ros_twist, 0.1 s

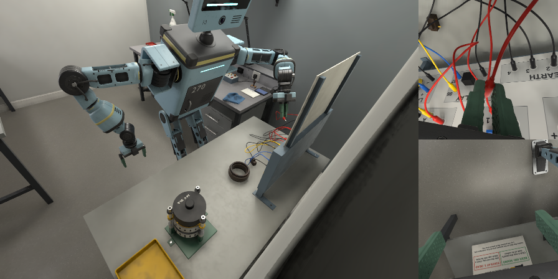R 31 -448 718, -1 2 -100, 0 100 2, 110. L 501 229 1000, 45 -27 -85, 52 86 -1, 10. Base. Camera 810 -716 1563, -50 56 -66, 70 71 9

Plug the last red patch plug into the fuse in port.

right_twist: {linear: {x: 0.000, y: 0.000, z: 0.000}, angular: {x: 0.00, y: 0.00, z: 0.00}}
right_gripper: {position: 0.110}
left_twist: {linear: {x: 0.092, y: 0.012, z: 0.005}, angular: {x: -0.05, y: -0.07, z: 1.04}}
left_gripper: {position: 0.000}
cmd_vel: {linear: {x: 0.000, y: 0.000}, angular: {z: 0.00}}
